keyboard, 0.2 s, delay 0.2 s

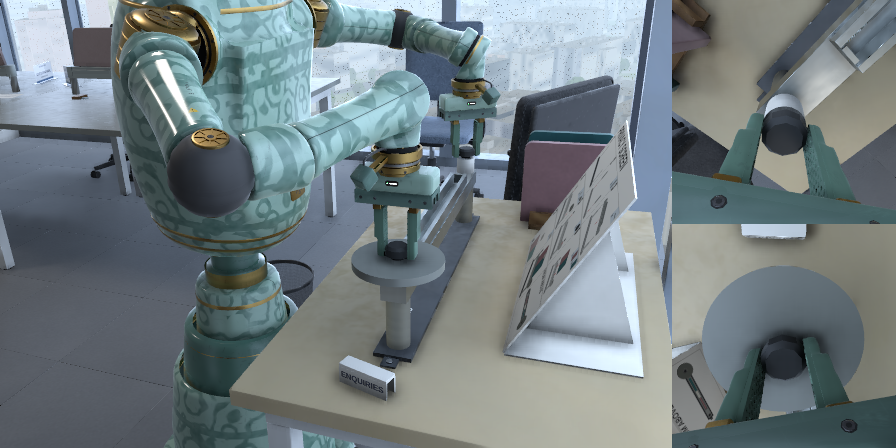R 72 390 844, 0 100 0, -93 0 37, 34. L 261 390 1329, 0 100 1, -99 0 -15, 35. Base. Camera 559, -2 38 92, 100 4 0

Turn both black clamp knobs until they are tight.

R> z20 L> z19
